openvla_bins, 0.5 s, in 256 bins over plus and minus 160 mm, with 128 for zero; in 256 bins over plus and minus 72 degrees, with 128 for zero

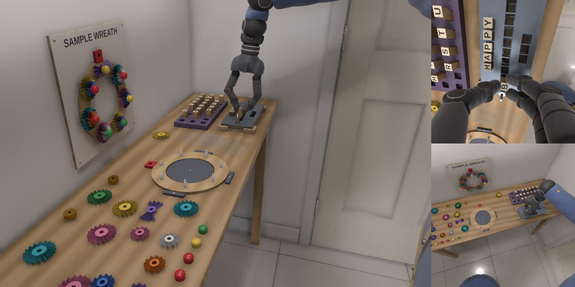R 89 -132 1165, -13 92 36, 96 21 -20, 7, tips 0 -15 176, 15 13 178, -15 16 178. Base. Camera 478, 0 -89 -45

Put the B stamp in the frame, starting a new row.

127 135 132 129 123 125 0 128 128 128 128 128 128 128 128 128 128 128 128
